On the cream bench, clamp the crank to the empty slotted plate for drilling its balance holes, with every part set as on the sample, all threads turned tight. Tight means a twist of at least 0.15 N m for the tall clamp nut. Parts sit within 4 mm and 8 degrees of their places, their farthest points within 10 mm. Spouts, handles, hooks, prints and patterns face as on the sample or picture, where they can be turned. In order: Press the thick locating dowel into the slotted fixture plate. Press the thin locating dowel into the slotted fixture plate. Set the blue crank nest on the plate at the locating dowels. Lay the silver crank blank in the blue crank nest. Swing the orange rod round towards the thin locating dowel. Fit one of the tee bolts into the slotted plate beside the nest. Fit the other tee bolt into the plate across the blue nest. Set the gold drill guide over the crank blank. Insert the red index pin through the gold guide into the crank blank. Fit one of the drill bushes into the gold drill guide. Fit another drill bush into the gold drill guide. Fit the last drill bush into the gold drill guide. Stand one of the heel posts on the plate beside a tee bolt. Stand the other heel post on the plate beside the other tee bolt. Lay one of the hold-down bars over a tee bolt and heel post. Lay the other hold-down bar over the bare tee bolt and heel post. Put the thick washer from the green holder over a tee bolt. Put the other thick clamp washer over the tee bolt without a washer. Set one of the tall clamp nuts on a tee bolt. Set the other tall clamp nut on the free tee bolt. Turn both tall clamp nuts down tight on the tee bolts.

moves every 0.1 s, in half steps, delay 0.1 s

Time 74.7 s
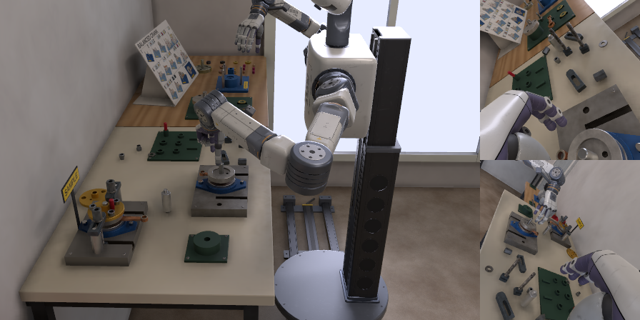C528 R513632720488595472462470412096t515488623i521606624m504606625r487607622l472604602e590637775 L480668584500600501504501400054t515489624i524422625m506417625r490460566l479461560e534636502

L467502514498538500500t500497500m500505500
L467514514500536500500t500497500m500504500
L467528514500536500500t500497500i500503500e450518533
L471536512500532500500t501483497i499509499m500508498r500500498l500500498e456514531
L477538509498526500500t500495499i500503500m500503499r500500499l500500499
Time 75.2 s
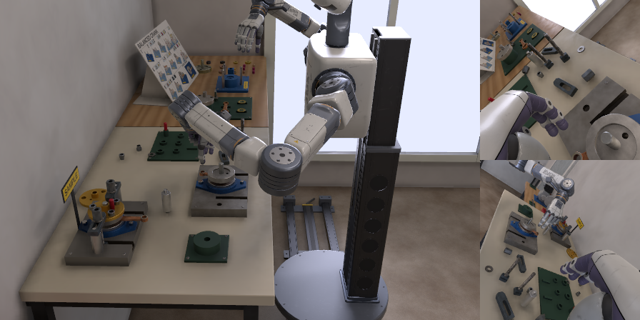C528 R513632720488595472462470412096t515488623i521606624m504606625r487607622l472604602e590637775 L472673587501600501472501404039t515479624i524427625m506425625r490460566l479461559e519641511

L486532505498516502500t500503500i500497500m500499500r500500501l500500501
L494522502r500500501l500500501
L498512500500502500500t500506501
hold
hold
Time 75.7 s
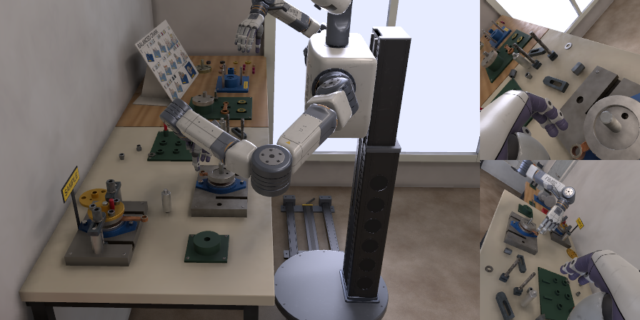C528 R513632720488595472462470412096t515488623i521606624m504606625r487607622l472604602e590637775 L470678588501600500465500406044t515482624i524424625m506424625r490460566l478461560e517643513

hold
L500508500t500487500i500511500m500511500
L502518500
L502530502500500502500t500492500i500508500m500507500
L500536502500502502500t501489497i499505499m500505498r500500499l501500499
L502530506500508500500t500499500i500503500m500503500r500501500l501500500
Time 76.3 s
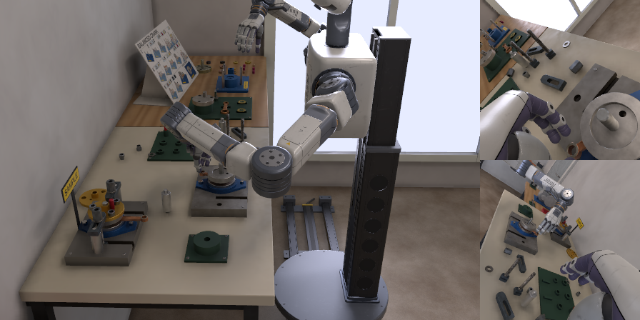C528 R513632720488595472462470412096t515488623i521606624m504606625r487607622l472604602e590637775 L470684588500600500465500406021t515470624i523435625m506434625r490460566l479461559e517645513

L507518515502516500500t501486496i499507498m500507498r500500499l500500499
L513508523500528500500t503473489i498514496m499513495r500500497l500500498
L516502527500538500500t500499500i500501500m500501500r500499500l500500501
L522500532500548500500t501495499i500505499m500502500r500499498l500500499
L530500534500554500500r500500497l501499497
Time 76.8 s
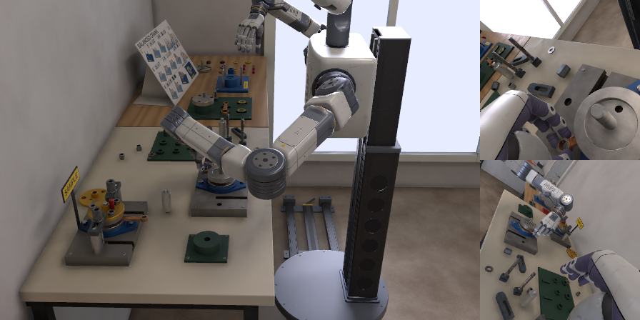C528 R513632720488595472462470412096t515488623i521606624m504606625r487607622l472604602e590637775 L473686593500600500445500417011t515464623i523437625m505439624r490460565l479461559e511648519

L536502532500558500500t501499499i500502499m501499500r500500497l501499497e461504540
L540502529500558500500t501501500i499501500m501498501r500500497l501499498e466502536
L545502523498560500500t501502501i499500500m500497501r500499497l500500498e470502534
L549500519498562500500i500501500m500499500r500499498l500499498
L551500511500562500500t500499500m500501500l500500499e476492526
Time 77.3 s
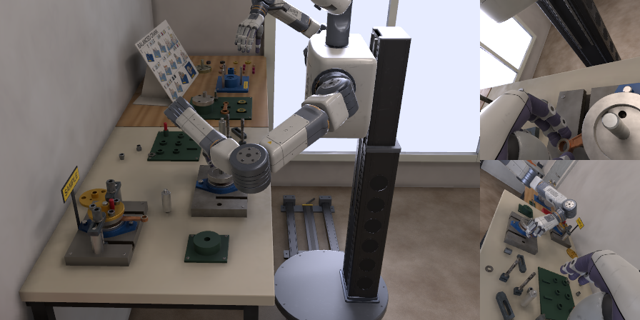C528 R513632720488595472462470412096t515488623i521606624m504606625r487607622l472604602e590637775 L484686601500600500408500461015t515467624i523437625m506437625r490459560l479460554e503649528

L550500505500560500500t500499500r500500501l500500501e477468516
L550500497500560500500r500500502e477448511
L551500491500560500500t500501500l500501502e480438507
L549500485500560498500r500500502e484448507
L545500479500560498500l501501502e485448511
